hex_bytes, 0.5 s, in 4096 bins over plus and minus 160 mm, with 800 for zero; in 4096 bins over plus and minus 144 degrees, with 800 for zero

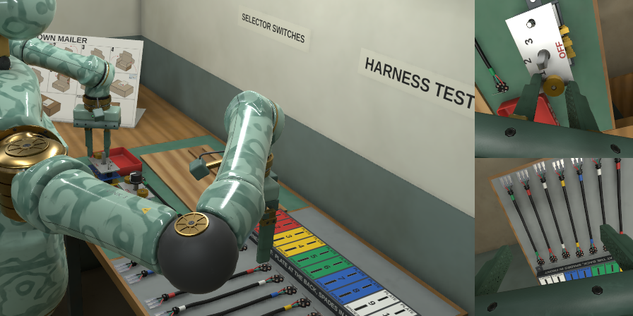R 46 530 853, 0 100 0, -48 0 87, 110. L -318 644 1409, 0 100 -1, -100 0 -2, 31. Base. Camera 764, 3 41 91, 100 -6 0

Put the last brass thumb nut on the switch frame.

8008008008008008000007FD7F67F6803803ABAB71800800800
